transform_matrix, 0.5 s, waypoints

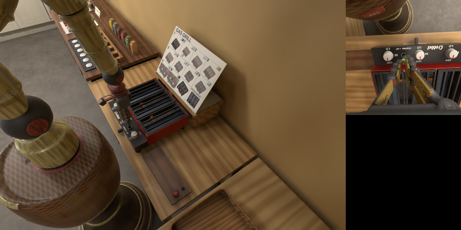R 347 40 175, 1 0 -100, 24 97 0, 11. Base. Camera 79 -542 946, 45 43 -78, 69 -72 0
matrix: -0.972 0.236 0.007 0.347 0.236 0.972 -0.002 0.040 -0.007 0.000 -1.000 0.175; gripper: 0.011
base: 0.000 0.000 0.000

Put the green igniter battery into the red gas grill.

matrix: -0.972 0.236 0.008 0.348 0.236 0.972 -0.002 0.041 -0.008 0.000 -1.000 0.164; gripper: 0.000
